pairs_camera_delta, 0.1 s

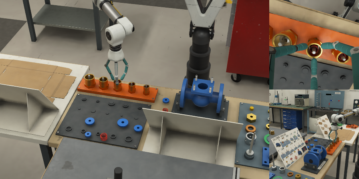R -92 -51 2181, 2 76 65, 87 30 -38, 38, tips 0 -24 199, 22 12 199, -23 13 200. Base. Camera 1445, -2 -76 -65

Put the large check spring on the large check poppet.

position x=+1 y=-6 z=-6 grip=-1 thumb thumb_x=+0 thumb_y=+0 thumb_z=+0 index index_x=-1 index_y=+0 index_z=+0 middle middle_x=+2 middle_y=+0 middle_z=+0 | base forward=+0 left=+0 turn_left=+0.0
